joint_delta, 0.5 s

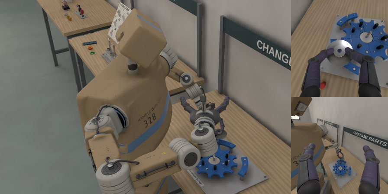R joints 106 55 -95 107 4 55 -167, 321 -85 638, -29 95 -7, 96 29 2, 126, tips 0 -74 146, 0 74 147. L joints -53 41 22 116 -30 -5 123, 251 393 126, 66 -32 -69, -44 -90 -1, 26, tips 0 21 145, 0 -21 146. Torso joints 734. Base. Camera 633 -1120 1365, -38 74 -55, 91 41 -7

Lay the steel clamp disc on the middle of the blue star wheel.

R500501500501500500500500 L614539378539439449477485t500469484i500546471 B500500500
